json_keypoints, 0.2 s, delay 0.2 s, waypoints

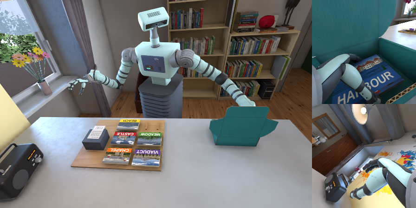R 540 -365 1036, 80 0 -60, 60 0 80, 66, tips 13 0 105, 18 78 105, 3 79 105. L 288 606 763, 20 -54 -82, -94 -34 0, 81, tips 12 18 100, 18 -96 99, 4 -96 101. Base. Camera 1065 527 1494, -72 -40 -57, -44 90 -8
{"right": {"points": [444.3, -365.0, 1108.0, 514.2, -365.3, 1001.4, 566.1, -365.3, 1070.1], "thumb": [12.6, -0.1, 104.8], "index": [17.8, 78.3, 105.3], "middle": [3.5, 78.8, 105.4]}, "left": {"points": [264.6, 670.7, 861.6, 240.7, 589.2, 763.0, 335.4, 623.0, 763.4], "thumb": [12.3, 17.9, 99.5], "index": [17.8, -96.4, 99.2], "middle": [3.5, -96.5, 101.2]}, "base": [0.0, 0.0, 0.000]}

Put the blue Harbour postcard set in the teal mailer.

{"right": {"points": [444.1, -364.0, 1107.1, 514.6, -365.2, 1000.8, 566.2, -365.1, 1070.1], "thumb": [12.7, -0.2, 104.7], "index": [17.7, 78.4, 105.3], "middle": [3.5, 79.0, 105.4]}, "left": {"points": [265.8, 671.1, 866.3, 240.7, 589.3, 768.2, 335.6, 622.8, 767.7], "thumb": [9.2, 19.8, 98.2], "index": [17.8, -98.4, 97.1], "middle": [3.5, -99.2, 99.3]}, "base": [0.9, 0.3, 0.000]}
